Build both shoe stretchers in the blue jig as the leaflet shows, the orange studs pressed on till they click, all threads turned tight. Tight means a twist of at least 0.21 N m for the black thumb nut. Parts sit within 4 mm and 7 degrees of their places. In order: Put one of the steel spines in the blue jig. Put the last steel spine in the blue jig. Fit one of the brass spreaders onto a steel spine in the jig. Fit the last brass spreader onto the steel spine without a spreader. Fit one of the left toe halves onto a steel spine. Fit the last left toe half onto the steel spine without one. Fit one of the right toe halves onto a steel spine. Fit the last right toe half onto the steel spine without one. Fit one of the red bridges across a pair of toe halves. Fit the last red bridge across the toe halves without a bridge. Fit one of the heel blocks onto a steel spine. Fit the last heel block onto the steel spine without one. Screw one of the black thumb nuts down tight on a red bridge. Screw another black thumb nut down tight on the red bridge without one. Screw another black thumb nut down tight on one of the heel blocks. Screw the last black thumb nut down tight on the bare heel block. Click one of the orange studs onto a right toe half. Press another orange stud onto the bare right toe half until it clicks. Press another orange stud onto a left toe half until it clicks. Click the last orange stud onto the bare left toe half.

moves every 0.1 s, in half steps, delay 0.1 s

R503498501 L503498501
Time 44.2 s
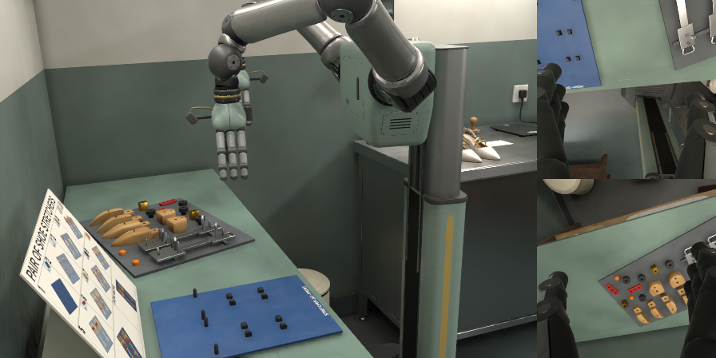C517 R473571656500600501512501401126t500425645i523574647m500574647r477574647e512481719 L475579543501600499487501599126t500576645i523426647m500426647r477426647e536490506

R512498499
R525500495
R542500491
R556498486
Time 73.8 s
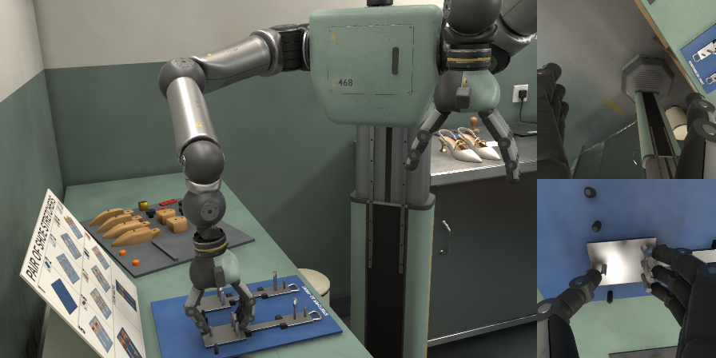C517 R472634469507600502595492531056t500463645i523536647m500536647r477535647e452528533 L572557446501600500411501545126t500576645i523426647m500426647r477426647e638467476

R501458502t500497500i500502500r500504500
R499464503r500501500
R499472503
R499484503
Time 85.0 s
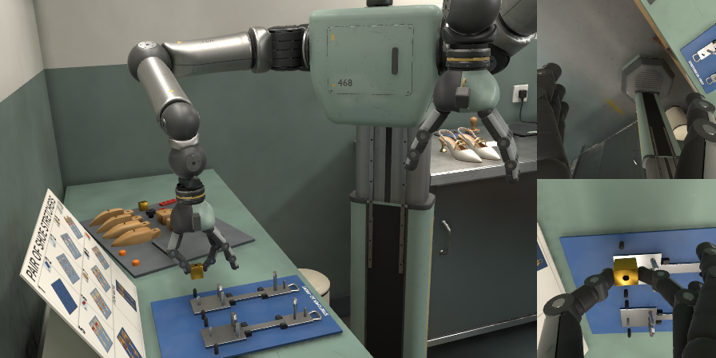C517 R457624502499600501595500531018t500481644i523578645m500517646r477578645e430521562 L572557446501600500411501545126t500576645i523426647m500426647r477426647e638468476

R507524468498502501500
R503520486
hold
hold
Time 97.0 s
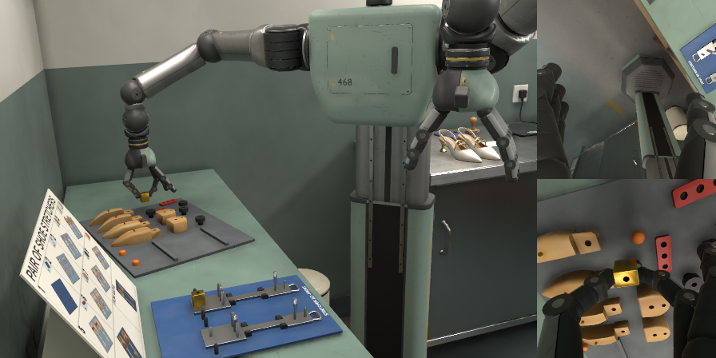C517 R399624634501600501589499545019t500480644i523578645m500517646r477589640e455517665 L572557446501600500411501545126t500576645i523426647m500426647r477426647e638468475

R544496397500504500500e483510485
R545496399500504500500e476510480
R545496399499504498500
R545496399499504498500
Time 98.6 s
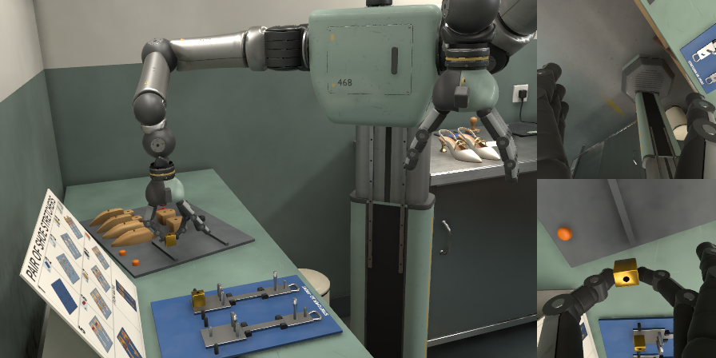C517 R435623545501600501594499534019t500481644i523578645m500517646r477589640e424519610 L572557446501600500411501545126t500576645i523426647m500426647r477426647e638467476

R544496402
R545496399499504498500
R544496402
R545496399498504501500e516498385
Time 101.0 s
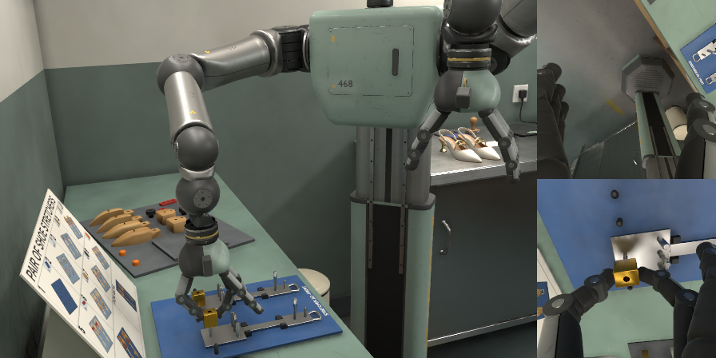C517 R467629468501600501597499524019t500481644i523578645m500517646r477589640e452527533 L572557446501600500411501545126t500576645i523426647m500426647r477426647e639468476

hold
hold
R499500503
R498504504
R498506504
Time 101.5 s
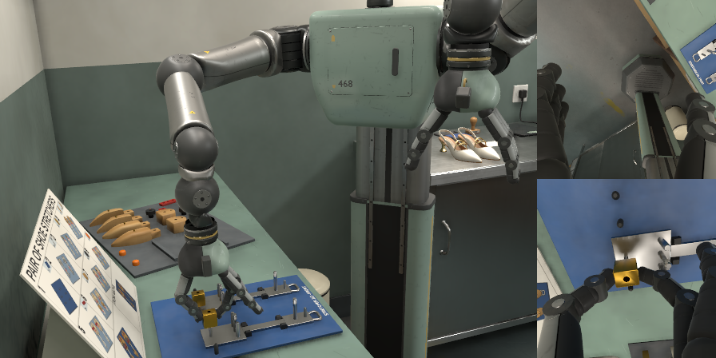C517 R466629468501600501597498524019t500481644i523578645m500517646r477589640e452527533 L572557446501600500411501545126t500576645i523426647m500426647r477426647e639468476

R499504503
R502502503
hold
R501500504
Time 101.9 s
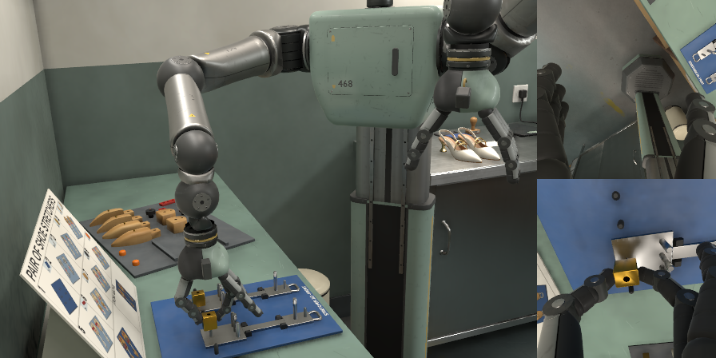C517 R467631468501600501597499524019t500481644i523578645m500517646r477589640e452528533 L572557446501600500411501545126t500576645i523426647m500426647r477426647e639468476

R499500503
R499504503
R499506503e508502494
R499508503e510502490
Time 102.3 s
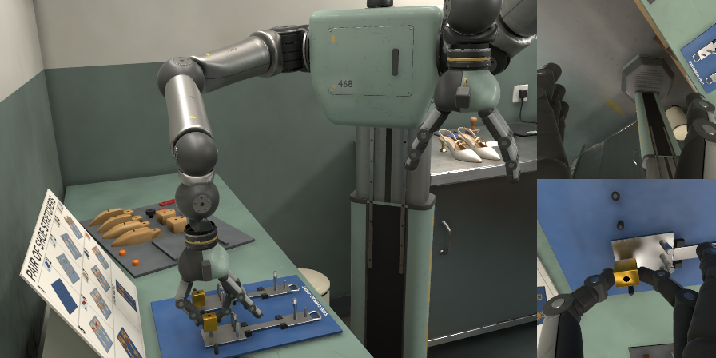C517 R466632468501600501597498524019t500481644i523578645m500517646r477589640e452528533 L572557446501600500411501545126t500576645i523426647m500426647r477426647e639468476

R501508502
R499510503
R499508503
R499506503
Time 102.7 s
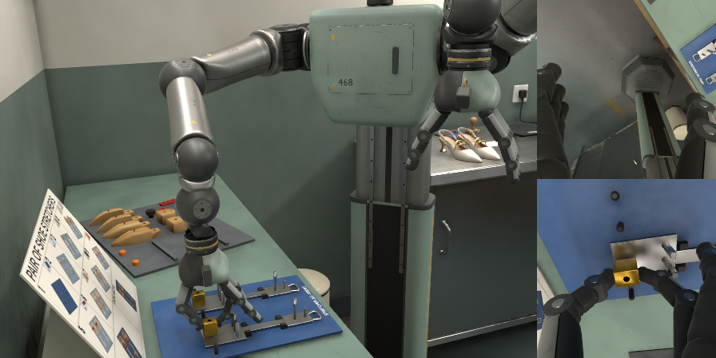C517 R466634468501600501597498524019t500481644i523578645m500517646r477589640e453529532 L572557446501600500411501545126t500576645i523426647m500426647r477426647e638467476

R501504504
R501502504
hold
hold
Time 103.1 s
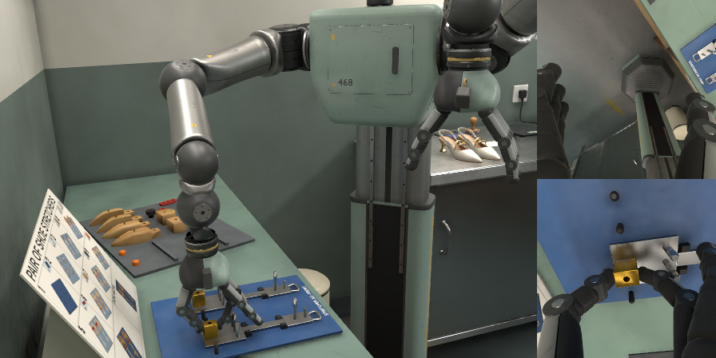C517 R466635468501600501597498524019t500481644i523578645m500517646r477589640e453529532 L572557446501600500411501545126t500576645i523426647m500426647r477426647e639467476

hold
R499500503t500510496m500484494
Rt500499500m500499500
Rm500501500
R499498503
Rt500499500
R501496502m500501500
R501488502t500497500m500502500
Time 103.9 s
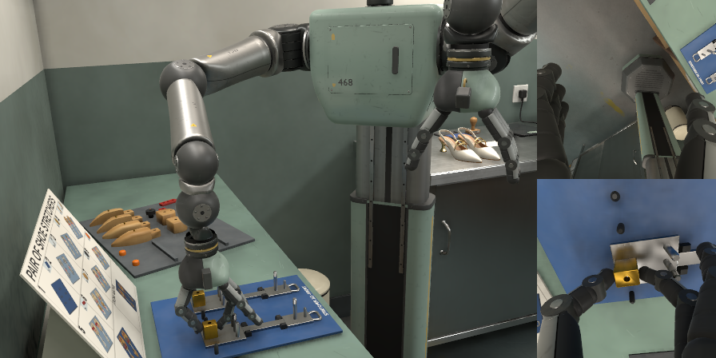C517 R466635468501600501597498524024t500478644i523578645m500520646r477589640e453529532 L572557446501600500411501545126t500576645i523426647m500426647r477426647e638467476

R502478503t500497500m500503500
R501468504m500502500
R499464503i500510495m500502500r500505496
R499468503i500514492r500509493
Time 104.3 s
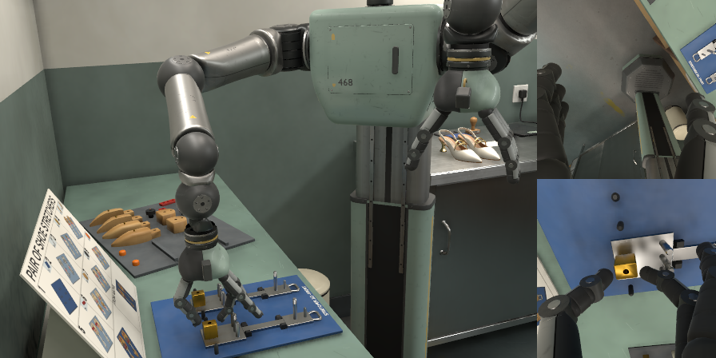C517 R466629468501600501597499524029t500476644i523579645m500522646r477590639e452526533 L572557446501600500411501545126t500576645i523426647m500426647r477426647e639467476

R501476504t500499501i500514492
R499486503i500512492m500501500r500507495
Ri500511491
Ri500509493r500504497
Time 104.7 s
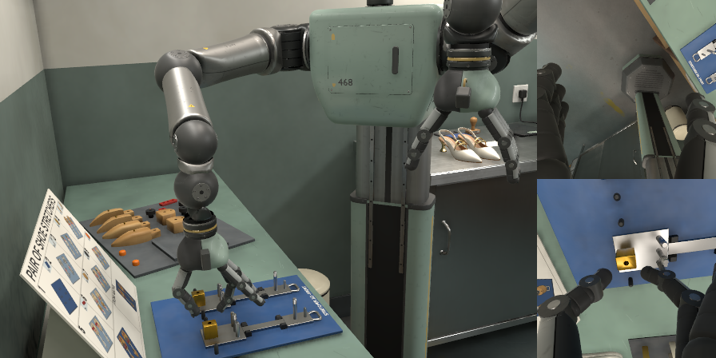C517 R466626468501600501597499524031t500475645i523596635m500523647r477596635e451525533 L572557446501600500411501545126t500576645i523426647m500426647r477426647e639467476

Ri500507494r500505496
Rt500499500m500501500
Rt500492502i500497502m500508502r500499500
Rt500476505i500488508m500523504r500490507
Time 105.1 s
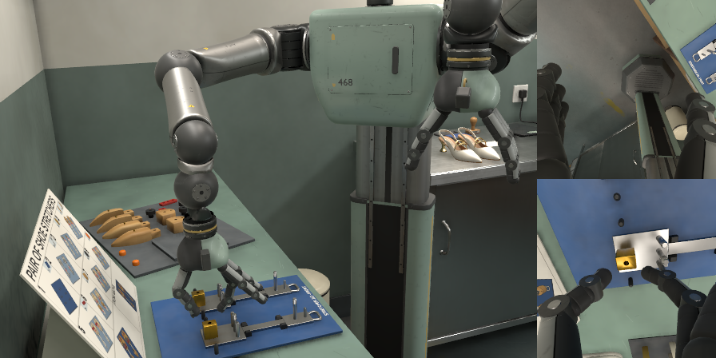C517 R466626468501600501597499524033t500474645i523600632m500525647r477600632e451525533 L572557446501600500411501545126t500576645i523426647m500426647r477426647e638467476

Rt500460503i500485511m500535503r500481512
Rt500460499i500480511m500542498r500483510
Rt500467495i500488506m500531496r500490505
Ri500493502m500519496
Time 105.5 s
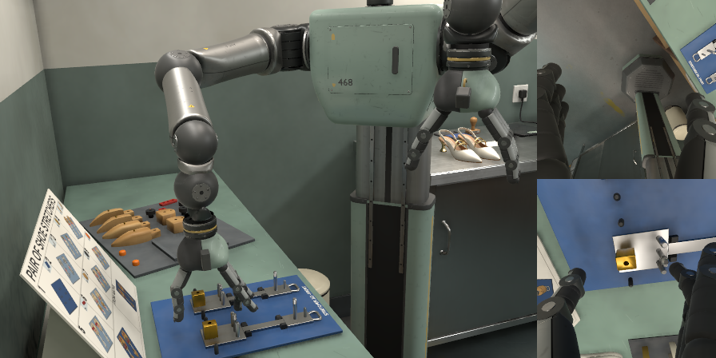C517 R466626468501600501597499524114t500435648i523577647m500566649r477576647e451525533 L572557446501600500411501545126t500576645i523426647m500426647r477426647e639467476

Rr500502498
Rr500504497
Ri500499499r500505497
R501496502t500501500i500497500m500498500r500499498
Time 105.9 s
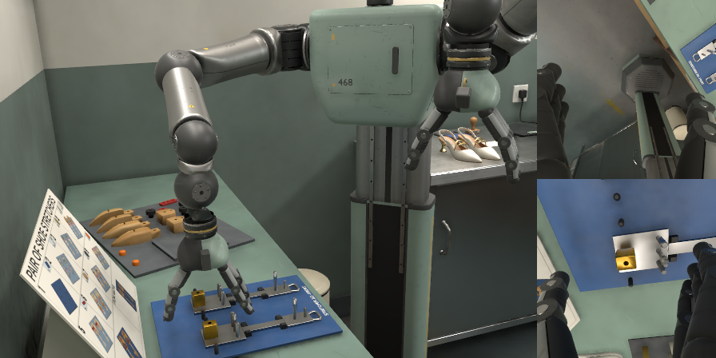C517 R466626468501600501597499524126t500425645i523576646m500574647r477573649e451525533 L572557446501600500411501545126t500576645i523426647m500426647r477426647e639467476

R499484503t500505500i500493501m500495500r500496498
R499472506t500509500i500491500m500492500r500492498
R494468519498504501500t500511500i500490500m500490500r500491498
R487470533499508503500t500510500i500489500m500489500r500492499e477472523
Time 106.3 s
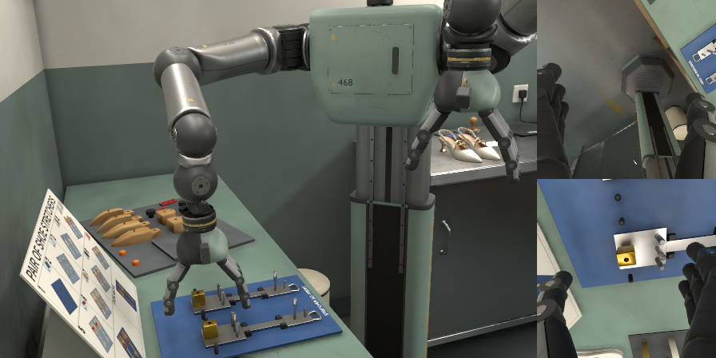C517 R466622469501600501597499523115t500433645i523566647m500566647r477565647e449522535 L572557446501600500411501545126t500576645i523426647m500426647r477426647e639467476

R475476556499512503500t500508500i500489500m500489500r500491500e463468538
R467484576501518502500t500506500i500489500m500489500r500490500e451476553
R460492590501520502500t500506500i500489500m500489500r500489500
R457496597499522503500t500506500i500488500m500489500r500489500
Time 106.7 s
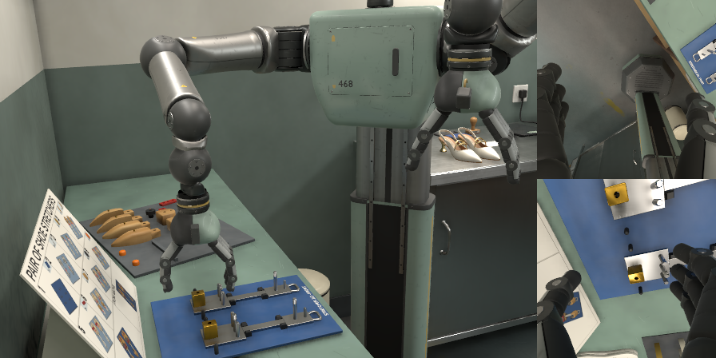C517 R459618484499600501599501511094t500441646i523553647m500553647r477554647e438517547 L572557446501600500411500545126t500576645i523426647m500426647r477426647e639468476

R456500598499522503500t500507500i500488500m500489500r500490500
R457502600501522504500t500508500i500488500m500489500r500489500
R457502597501522504500t500509500i500488500m500489500r500489500
R457504597501524504500t500509500i500488500m500489500r500489500
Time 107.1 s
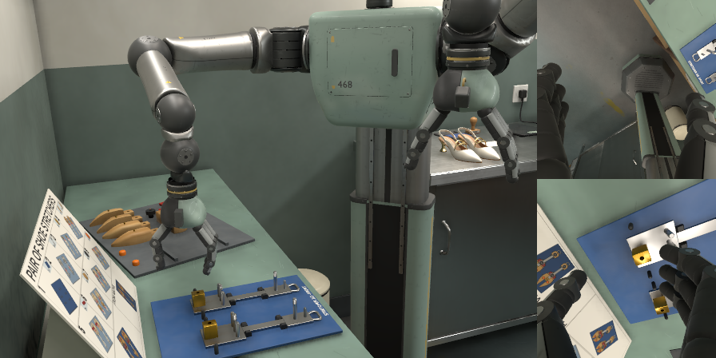C517 R449619505495600501600505494074t500449646i523539647m500540647r477542647e428517567 L572557446501600500411501545126t500576645i523426647m500426647r477426647e638468476

R457504597502524503500t500510500i500488500m500488500r500489500e476496582
R457502597502522503500t500510500i500495500m500490500r500488500
R457502597501522504500t500510500i500495500m500494500r500495500
R459504596502522503500t500509500i500497500m500496500r500494500
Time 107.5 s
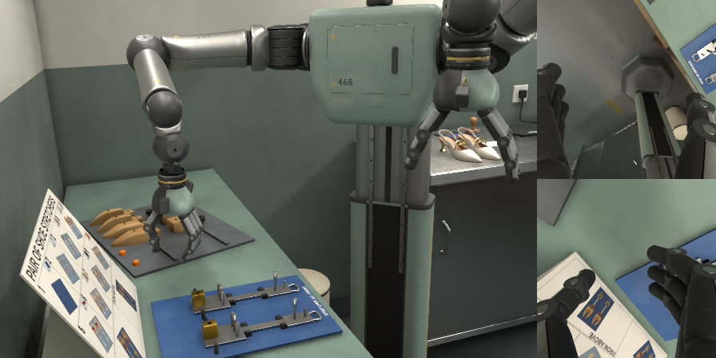C517 R440620526493600502597507477052t500459646i523530647m500529647r477530647e423517588 L572557446501600500411501545126t500576645i523426647m500426647r477426647e638467476

R459502596502522503500t500510499
R457502597502522503500t500504499i500499499r500498499
R457502597502522503500t500506498i500496499m500496499r500496499
R457502597501522504500t500502500i500499500m500500499r500499500
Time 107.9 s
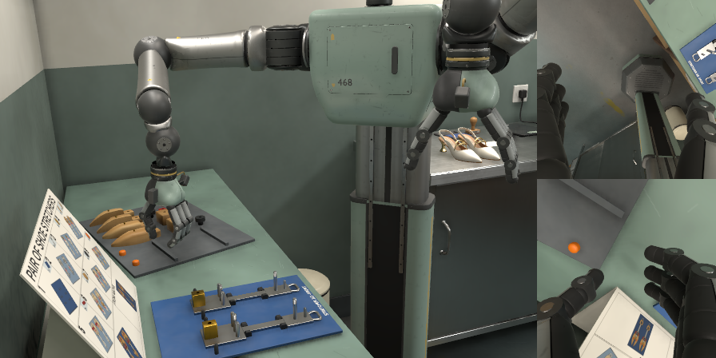C517 R430620547491599505592510461042t500466645i523527646m500527647r477527646e424518609 L572557446501600500411501545126t500576645i523426647m500426647r477426647e638467476

R459502596501522504500t500504500
R457502597503524505500t500502500m500501500
R459502596503524505500t500510498i500495499m500495499r500495499
R457504597503522505500t500501500i500501500m500500501r500501500
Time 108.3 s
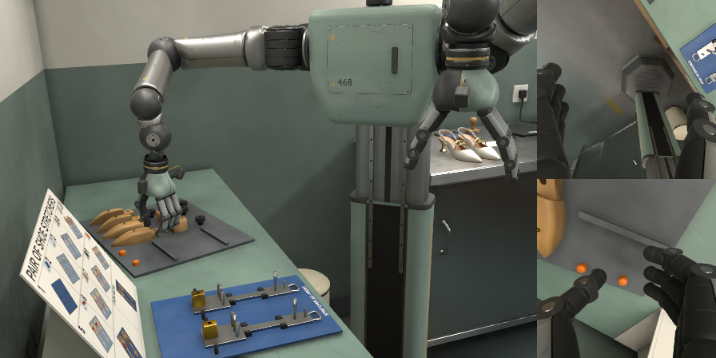C517 R420621568489599508583513446038t500470644i523526646m500526646r477526647e429519629 L572557446501600500411501545126t500576645i523426647m500426647r477426647e638467476

R457506593502520503500t500502500i500499500m500499500r500499500
R460512590502522503500t500499501i500503500m500503500r500503500
R467520579502520503500m500502500
R474528561504514502500
